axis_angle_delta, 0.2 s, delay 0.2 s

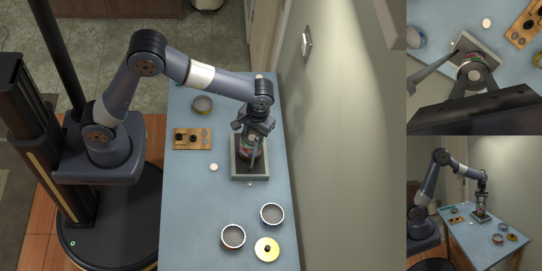R 550 -12 149, 0 0 -100, -80 60 0, 40. Base. Camera 390 -737 1284, 0 54 -84, 100 1 1

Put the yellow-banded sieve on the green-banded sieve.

position: -1.2 1.1 5.4; rotation: 0.10 -0.99 -0.11 0.1
base: 0.0 0.0 0.0
